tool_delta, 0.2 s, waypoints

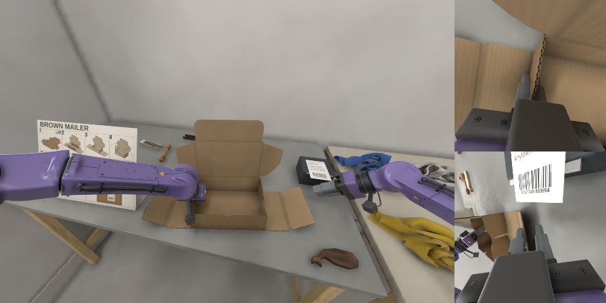R 335 462 387, -67 67 32, 70 71 -1, 20. L -119 508 389, 1 90 43, 100 0 -2, 7. Base. Head 0 36. Camera 529, 0 59 81, 100 0 0

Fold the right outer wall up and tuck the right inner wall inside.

R499503506500500500480 L499500502500500500494 B500500500
